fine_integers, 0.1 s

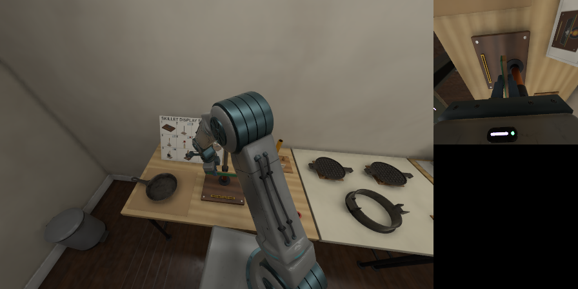R 419 269 146, 3 -23 -97, 99 10 1, 9. Base. Camera 2 168 793, 68 15 -71, 22 -98 0
41865,26896,14598,19807,21916,-2293,939,0,0,0

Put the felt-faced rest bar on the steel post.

41869,26913,14527,19805,21956,-2350,0,14,4,-1
